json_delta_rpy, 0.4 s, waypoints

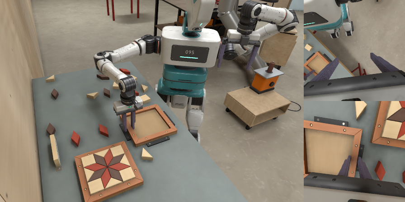R 515 -282 886, 0 0 -100, 52 -86 0, 29. L 316 198 1171, 0 0 -100, 0 100 0, 128. Base. Camera 1266 -131 1657, -79 -5 -62, -9 99 4

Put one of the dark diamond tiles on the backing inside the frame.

{"right": {"position": {"x": 0.0, "y": 0.0, "z": 12.0}, "rotation": {"roll": 0.2, "pitch": -0.1, "yaw": 0.0}}, "left": {"position": {"x": -0.5, "y": 0.7, "z": 0.3}}, "base": {"forward": -0.1, "left": 0.0, "turn_left": 0.0}}
